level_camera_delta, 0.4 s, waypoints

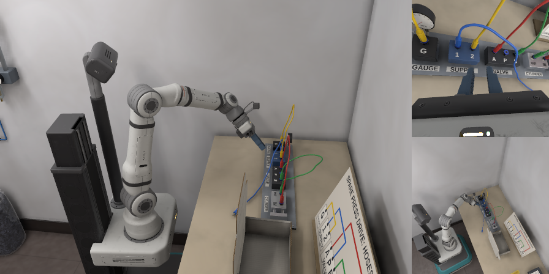R 188 867 1277, 60 72 -35, -10 -37 -92, 22. Base. Camera 965, -2 54 84, 100 5 0

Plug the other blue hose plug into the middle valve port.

R450490450460496537505 B499500500
